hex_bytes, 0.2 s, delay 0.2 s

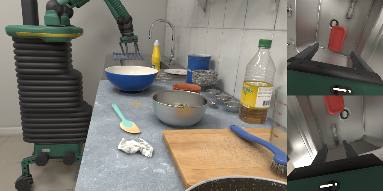R -79 219 1853, 15 99 2, 98 -16 12, 52. L -95 218 2054, 34 94 4, -93 35 -12, 110. Base. Camera 1213, 1 28 96, 100 -4 0

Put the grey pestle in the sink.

done
